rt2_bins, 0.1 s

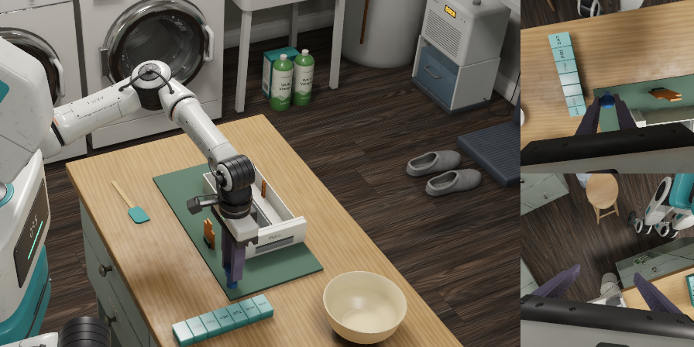R 360 -463 272, 0 0 -100, 0 100 0, 128. L 502 165 57, 0 0 -100, -50 87 0, 32. Base. Camera 571 -1143 1362, -1 78 -62, 100 5 5

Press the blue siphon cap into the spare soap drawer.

0 128 128 128 128 128 128 0 128 129 136 128 128 128 210 128 128 128
